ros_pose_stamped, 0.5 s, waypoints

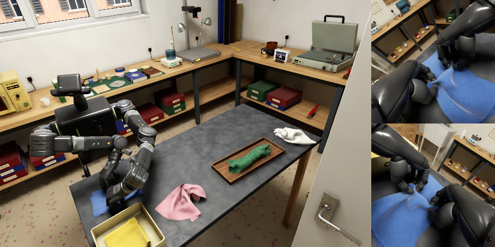R 475 -2 17, 25 2 -97, 32 -95 6, 2, tips 17 42 120, 21 58 124, 4 61 124, -12 64 121, -27 62 109. L 553 -3 16, -24 4 -97, 37 93 -6, 2, tips 17 -43 120, 21 -59 124, 4 -61 124, -12 -64 121, -28 -62 109. Base. Camera 1299 -34 823, -74 40 -54, 52 85 -8
right_pose: {position: {x: 0.4750, y: -0.0023, z: 0.0167}, orientation: {x: 0.979, y: 0.164, z: 0.124, w: 0.010}}
right_gripper: {position: 0.0023}
right_thumb: {thumb_x: 0.0165, thumb_y: 0.0424, thumb_z: 0.1202}
right_index: {index_x: 0.0207, index_y: 0.0584, index_z: 0.1239}
right_middle: {middle_x: 0.0045, middle_y: 0.0609, middle_z: 0.1236}
right_ring: {ring_x: -0.0116, ring_y: 0.0636, ring_z: 0.1212}
right_little: {little_x: -0.0274, little_y: 0.0619, little_z: 0.1091}
left_pose: {position: {x: 0.5527, y: -0.0034, z: 0.0163}, orientation: {x: -0.191, y: -0.974, z: 0.005, w: 0.122}}
left_gripper: {position: 0.0015}
left_thumb: {thumb_x: 0.0165, thumb_y: -0.0433, thumb_z: 0.1199}
left_index: {index_x: 0.0211, index_y: -0.0588, index_z: 0.1237}
left_middle: {middle_x: 0.0041, middle_y: -0.0609, middle_z: 0.1236}
left_ring: {ring_x: -0.0116, ring_y: -0.0640, ring_z: 0.1209}
left_little: {little_x: -0.0278, little_y: -0.0624, little_z: 0.1095}
base: {forward: 0.0000, left: 0.0000, turn_left: 0.000}

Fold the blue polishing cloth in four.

right_pose: {position: {x: 0.4741, y: -0.0016, z: 0.0127}, orientation: {x: 0.979, y: 0.163, z: 0.124, w: 0.007}}
right_gripper: {position: 0.0103}
right_thumb: {thumb_x: 0.0150, thumb_y: 0.0344, thumb_z: 0.1235}
right_index: {index_x: 0.0207, index_y: 0.0580, index_z: 0.1249}
right_middle: {middle_x: 0.0044, middle_y: 0.0601, middle_z: 0.1245}
right_ring: {ring_x: -0.0128, ring_y: 0.0646, ring_z: 0.1214}
right_little: {little_x: -0.0273, little_y: 0.0576, little_z: 0.1091}
left_pose: {position: {x: 0.5528, y: -0.0023, z: 0.0120}, orientation: {x: -0.188, y: -0.974, z: 0.002, w: 0.124}}
left_gripper: {position: 0.0108}
left_thumb: {thumb_x: 0.0149, thumb_y: -0.0339, thumb_z: 0.1233}
left_index: {index_x: 0.0211, index_y: -0.0593, index_z: 0.1247}
left_middle: {middle_x: 0.0041, middle_y: -0.0599, middle_z: 0.1246}
left_ring: {ring_x: -0.0121, ring_y: -0.0663, ring_z: 0.1216}
left_little: {little_x: -0.0279, little_y: -0.0571, little_z: 0.1095}
base: {forward: 0.0000, left: 0.0003, turn_left: 0.000}
